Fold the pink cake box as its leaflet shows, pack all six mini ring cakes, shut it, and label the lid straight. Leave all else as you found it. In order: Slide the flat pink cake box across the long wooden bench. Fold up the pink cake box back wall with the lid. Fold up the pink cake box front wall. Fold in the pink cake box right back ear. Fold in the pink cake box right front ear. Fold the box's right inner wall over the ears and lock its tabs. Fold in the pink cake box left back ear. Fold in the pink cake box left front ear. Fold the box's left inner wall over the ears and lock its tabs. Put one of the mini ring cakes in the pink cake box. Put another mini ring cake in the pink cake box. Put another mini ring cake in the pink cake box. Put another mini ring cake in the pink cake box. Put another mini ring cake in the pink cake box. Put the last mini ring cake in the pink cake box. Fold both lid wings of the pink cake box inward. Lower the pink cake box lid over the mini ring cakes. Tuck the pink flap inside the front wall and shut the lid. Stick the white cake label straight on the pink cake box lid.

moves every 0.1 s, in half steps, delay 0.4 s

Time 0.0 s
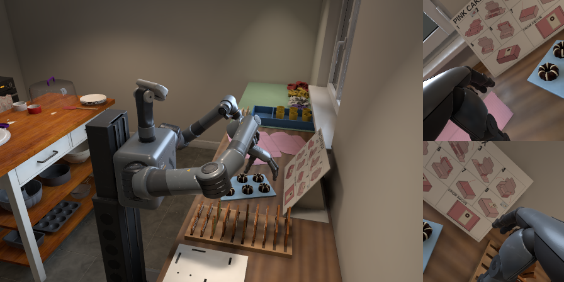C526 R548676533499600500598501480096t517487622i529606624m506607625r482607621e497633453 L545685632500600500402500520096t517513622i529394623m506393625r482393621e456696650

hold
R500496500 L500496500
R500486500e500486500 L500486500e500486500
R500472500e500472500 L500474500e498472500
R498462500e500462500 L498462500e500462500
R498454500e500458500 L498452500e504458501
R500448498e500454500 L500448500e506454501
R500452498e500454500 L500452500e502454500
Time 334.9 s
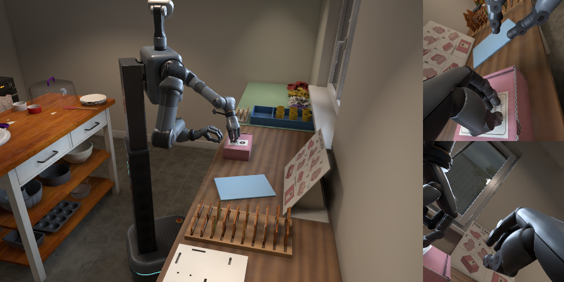C526 R510689644585548477546412484014t516531624i525562625m506562625r486563620e443656574 L532704671506600499473503596011t517465622i525439624m506437624r487460567e465636758

Lt500508502
R500500500 Lt500509502i500494502
L497514505
Lt500509502
R500500498t500498500i500502500m500502500r500502500 L498508508t500512501i501491501m500497500
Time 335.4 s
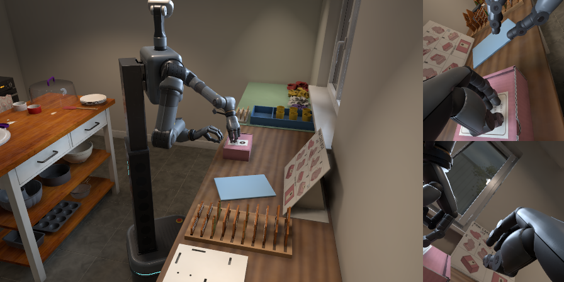C526 R510689644585548477546412484014t516531624i525562625m506562625r486563620e443656574 L532704671506600500473502596013t517467623i525438624m506437624r487460567e465636758

R498496489t500492500i501508500m500508500r499508500 L503474513504500509500t500519501i501485501m500492500
R494490482t500487500i501513500m500513500r499512500 L516438522505500515500t500524499i502478499m500486500
R493486478t500483500i502517500m500516500r499513501 L543430536504500511500t500514499i501485499m500485500
R491486476m500512500r499512500 L563448550t500504499i501494499
R491486476e480482479 L573462559500500502500t500498500i500501500
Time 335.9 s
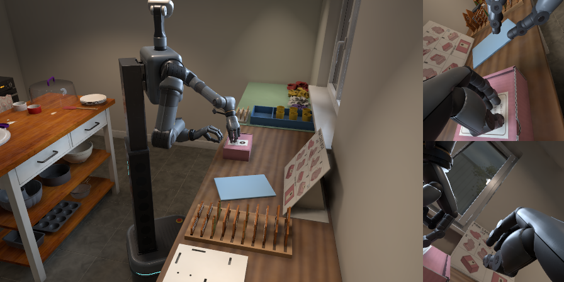C526 R510689643585548477546413484016t516530624i525563625m506563625r486564620e443655573 L531703672505600500473501596023t517474624i525433625m506436624r487460567e466634759

R491486477e467480485 L577466562t500497500
R493486478r500501500e473480484 L577466562t500498500
R493486476 L572468557i500501500
R493488476 L542482532
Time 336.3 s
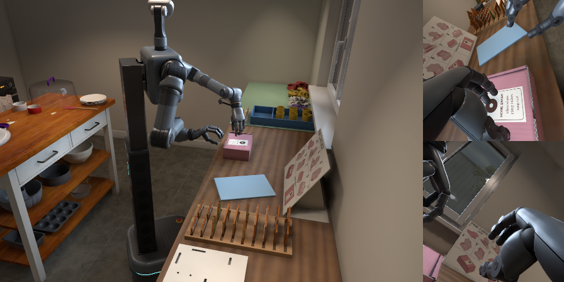C526 R508686638584548477546413484049t516514624i527580625m506580625r485579621e440652568 L541691681498600502473497596056t517490623i527417624m506420624r487460567e472626760

R493488478 L514494509
R493492486
hold
hold
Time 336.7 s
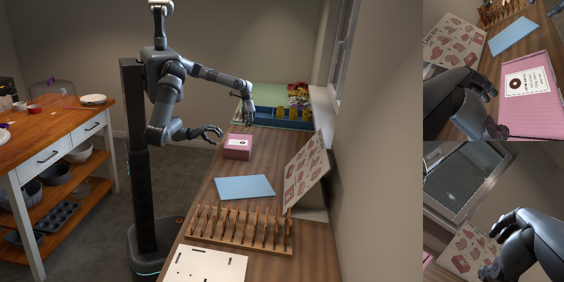C526 R507683633584548477546413484052t516512624i527581625m506581625r484581621e436647564 L557684693498600502473498596053t517488624i527419625m506419624r487460567e477621758

hold
hold
hold
hold
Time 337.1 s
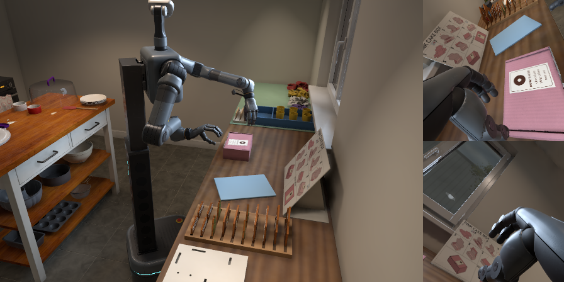C526 R506682631584548477546413484052t516512624i527581625m506581625r484581621e436646563 L557683694498600502473498596053t517488624i527419625m506419624r487460567e477621758

hold
hold
hold
hold
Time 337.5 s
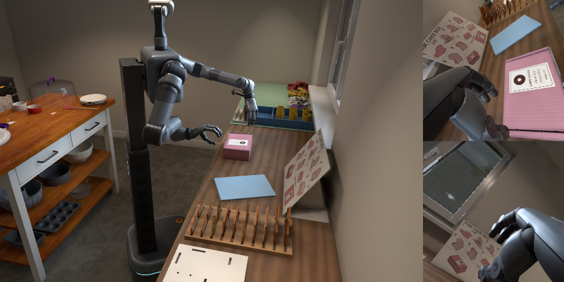C526 R506682631584548477546413484052t516512624i527581625m506581625r484581621e436646563 L557684694498600502473498596053t517488624i527419625m506419624r487460567e477621758

hold
hold
hold
hold
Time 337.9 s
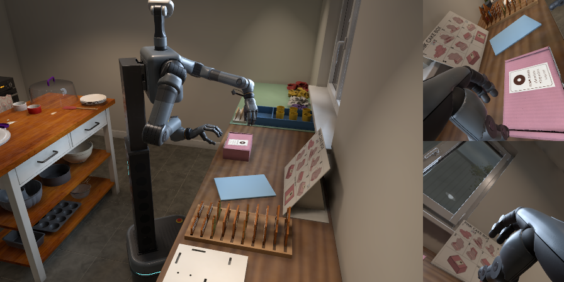C526 R506682631584548477546413484052t516512624i527581625m506581625r484581621e436646563 L557684694498600502473498596053t517488624i527419625m506419624r487460567e477621758

hold
hold
hold
hold
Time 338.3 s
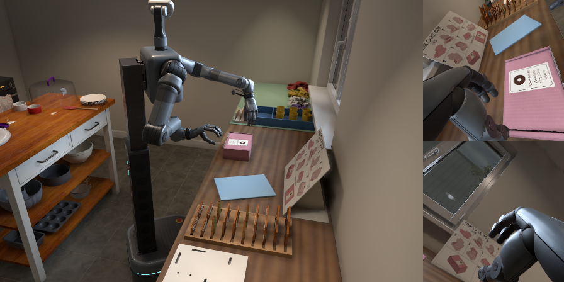C526 R506682631584548477546413484052t516512624i527581625m506581625r484581621e436646563 L557684694498600502473498596053t517488624i527419625m506419624r487460567e477621758

done
